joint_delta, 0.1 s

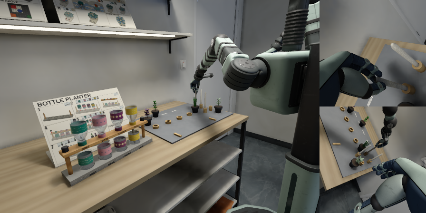R joints 170 -9 -46 121 -69 -34 -42, 388 -237 1132, 1 0 -100, 64 76 1, 81, tips 13 -10 103, 18 89 104, 3 90 105, -11 90 102. L joints 124 -15 3 68 7 -20 16, 677 87 959, -1 1 -100, -100 -7 1, 7, tips 13 -27 105, 20 -48 105, 6 -45 106, -9 -34 56. Torso joints 712. Base. Camera -463 679 1218, 93 -24 -28, -27 -96 -5

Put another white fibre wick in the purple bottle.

L500500500500500500500499t499501500i500505500m500499499r500500500 B500500500
